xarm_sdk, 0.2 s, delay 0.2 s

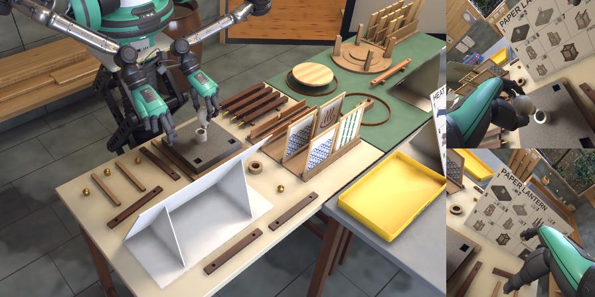R 453 -209 236, 0 0 -100, 100 0 0, 96, tips 15 -12 123, 24 105 124, 6 106 125, -10 40 66, -21 39 59. L 393 -5 161, 2 -1 -100, -99 -16 -2, 38, tips 12 -24 126, 25 -78 126, 3 -75 124, -10 -41 66, -22 -39 60. Base. Camera 1241 -667 980, -55 49 -67, 66 75 1
right.set_servo_cartesian([453.2, -208.6, 235.7, 180.0, 0.0, 89.9])
right.set_gripper_position(850)
right.move_thumb(15.0, -12.3, 123.0)
right.move_index(23.7, 105.4, 124.3)
right.move_middle(6.1, 106.3, 125.3)
right.move_ring(-10.1, 39.8, 66.2)
right.move_little(-21.1, 38.7, 59.2)
left.set_servo_cartesian([393.3, -5.2, 161.2, -179.0, -1.0, -80.6])
left.set_gripper_position(337)
left.move_thumb(12.1, -23.5, 125.6)
left.move_index(25.4, -77.7, 125.6)
left.move_middle(2.7, -75.4, 124.1)
left.move_ring(-10.1, -40.6, 65.7)
left.move_little(-21.6, -38.9, 60.0)
base.move(0.0, 0.0, 0.0)

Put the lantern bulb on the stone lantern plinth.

right.set_servo_cartesian([453.4, -208.3, 235.6, 180.0, 0.0, 89.9])
right.move_thumb(14.9, -12.0, 123.1)
right.move_index(23.1, 105.6, 124.3)
right.move_middle(5.9, 106.3, 125.3)
right.move_ring(-10.2, 40.1, 65.7)
right.move_little(-20.8, 38.7, 59.3)
left.set_servo_cartesian([381.8, -9.2, 148.9, -179.3, -0.8, -80.4])
left.set_gripper_position(204)
left.move_thumb(13.3, -42.3, 121.4)
left.move_index(24.3, -69.4, 124.6)
left.move_middle(3.3, -66.9, 121.7)
left.move_ring(-10.2, -40.3, 66.1)
left.move_little(-21.3, -39.1, 60.3)
